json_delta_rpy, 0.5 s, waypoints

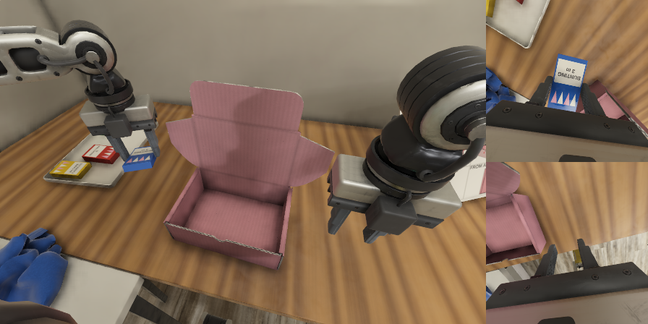R 295 -103 148, 0 -1 -100, -3 -100 1, 40. L 382 318 132, 2 1 -100, 46 -89 0, 54. Base. Head 14 45. Camera 119 20 431, 69 17 -71, 24 -97 0

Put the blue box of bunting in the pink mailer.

{"right": {"position": {"x": 0.0, "y": -0.1, "z": 0.0}}, "left": {"position": {"x": -44.8, "y": -147.8, "z": -10.9}, "rotation": {"roll": 7.0, "pitch": -13.5, "yaw": 0.1}, "grip": 0.46}, "base": {"forward": -0.2, "left": 0.0, "turn_left": 0.0}}
